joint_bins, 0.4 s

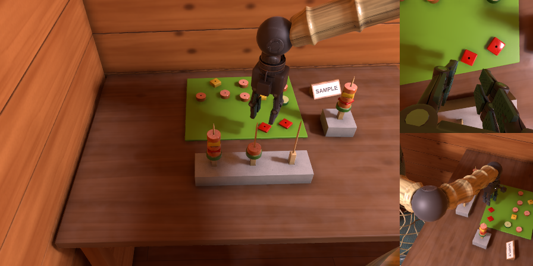R joints 115 43 52 109 102 66 -73, 708 -204 96, 0 0 -100, -76 -65 0, 41. Torso joints 657. Base. Camera 128 192 725, 66 -23 -72, -36 -93 -4

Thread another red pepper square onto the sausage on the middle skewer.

123 129 124 119 126 123 141 93 128 128 128 128
